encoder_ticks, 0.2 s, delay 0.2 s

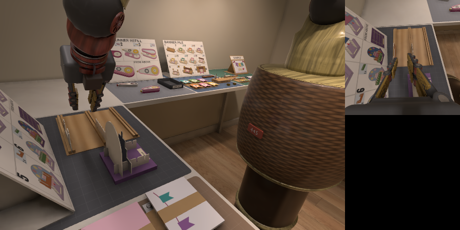R joints -4 40 20 86 -61 46 -49, 696 -123 159, 14 -62 -77, -98 -22 0, 30. Torso joints 326. Camera 669 389 356, -37 -83 -42, -93 37 8
1999,2504,2280,3025,1354,2569,1490,30,326

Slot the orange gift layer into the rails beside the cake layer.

2061,2616,2249,2915,1382,2530,1399,30,326
